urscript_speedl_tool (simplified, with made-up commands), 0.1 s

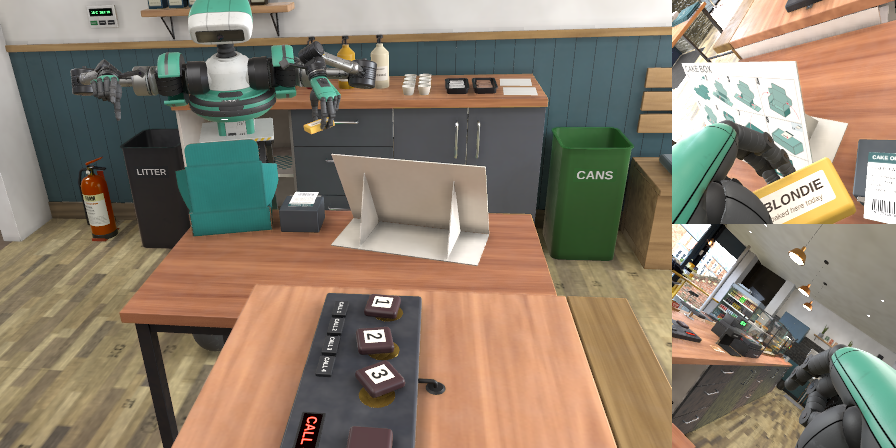R -668 428 1764, 20 72 -67, 20 -70 -69, 55, tips 15 -1 124, 15 94 125, 6 43 74, -10 40 66, -21 39 60. L -72 522 1830, -8 100 -5, -48 0 88, 44, tips 15 -15 124, 24 -74 125, 6 -74 125, -10 -43 56, -22 -42 51. Base. Camera 814, -2 43 90, 100 5 0

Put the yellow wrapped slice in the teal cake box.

right: speedl(in_tool([0.000, 0.000, 0.000, 0.00, 0.00, 0.00]), a=5)
right: rq_move(111)
right: set_thumb([0.000, 0.000, 0.000])
right: set_index([0.000, 0.000, 0.000])
right: set_middle([0.000, 0.000, 0.000])
right: set_ring([0.000, 0.000, 0.000])
right: set_little([0.000, 0.000, 0.000])
left: speedl(in_tool([0.078, 0.057, 0.080, -0.05, -0.06, 0.15]), a=5)
left: rq_move(178)
left: set_thumb([0.000, 0.000, 0.000])
left: set_index([0.000, 0.000, 0.000])
left: set_middle([0.000, 0.000, 0.000])
left: set_ring([0.000, 0.000, 0.000])
left: set_little([0.000, 0.000, 0.000])
set_base([0.000, 0.000, 0.00])
